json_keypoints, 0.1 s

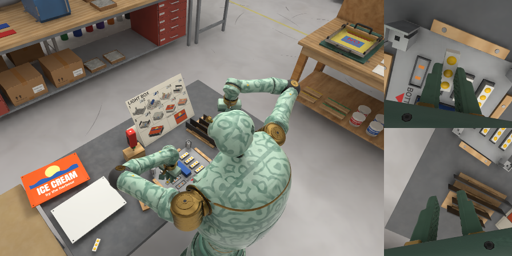R 317 -307 314, -1 0 -100, 70 71 -1, 25. L 363 41 68, 0 1 -100, 99 14 0, 17. Base. Camera -229 554 1305, 46 -51 -73, -70 -71 5
{"right": {"points": [318.0, -307.0, 434.1, 301.4, -323.1, 314.2, 333.0, -291.2, 314.0]}, "left": {"points": [363.8, 40.0, 188.1, 381.6, 44.0, 68.1, 345.0, 38.7, 68.1]}, "base": [0.0, 0.0, 0.000]}

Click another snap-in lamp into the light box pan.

{"right": {"points": [317.9, -307.4, 434.1, 301.2, -323.1, 314.1, 332.9, -291.2, 314.0]}, "left": {"points": [367.3, 2.4, 178.7, 377.4, 3.0, 58.7, 357.4, 2.6, 58.7]}, "base": [-0.1, -0.1, 0.000]}
